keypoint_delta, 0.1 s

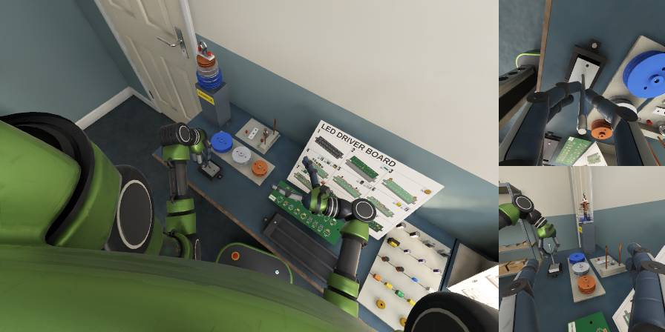R 140 627 296, -62 0 78, 78 0 62, 126, tips 0 -75 146, 12 74 147, -12 74 147. L -177 743 418, 11 99 -9, 38 4 92, 7, tips 0 11 146, 12 -9 146, -12 -19 147. Camera 848, 0 89 46, 100 0 0

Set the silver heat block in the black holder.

R500500500t500500500i500500500m500500500 L500500500497500492502500506t500493498i500506498m500500500
